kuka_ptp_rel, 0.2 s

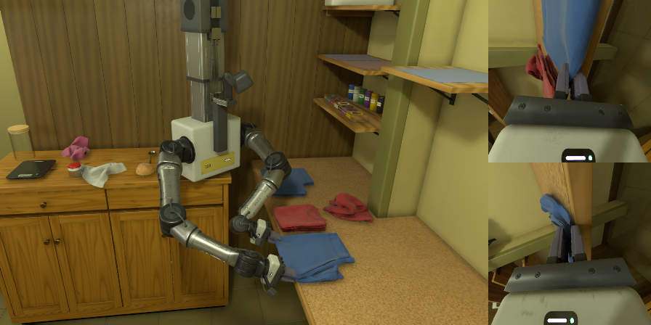R joints 66 34 -77 59 -40 32 14, 733 -186 19, 53 76 -38, -21 -31 -93, 10. L joints 87 -17 -123 71 52 -110 49, 548 -59 18, 63 68 -38, -26 -28 -93, 8. Torso joints 389. Base. Camera 1368 -1015 891, -67 63 -39, 68 74 2

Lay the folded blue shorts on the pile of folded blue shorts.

R: PTP_REL {A1 -0.06, A2 0.04, A3 0.14, A4 -0.05, A5 0.06, A6 0.10, A7 -0.17}
R: GRIP(4.5)
L: GRIP(0.6)
